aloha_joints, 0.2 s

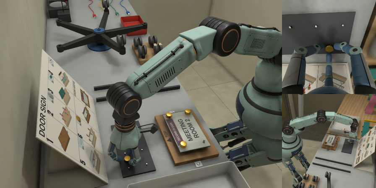R joints -44 55 49 -8 69 -37, 464 463 28, 0 -1 -100, 11 99 -1, 30, tips 0 -23 146, 20 11 146, -20 12 147. Torso joints 189. Base. Camera 330 965 724, 14 -76 -64, -98 -18 1
[-0.764, 0.957, 0.853, -0.141, 1.209, -0.651, 0.21, 0.000, -0.023, 0.146, 0.020, 0.011, 0.146, -0.020, 0.012, 0.147, 0.189, 0.000, 0.000, 0.000]

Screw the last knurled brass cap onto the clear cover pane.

[-0.763, 0.961, 0.858, -0.142, 1.200, -0.650, 0.21, 0.000, -0.023, 0.146, 0.019, 0.012, 0.146, -0.019, 0.011, 0.147, 0.189, 0.000, 0.000, 0.000]
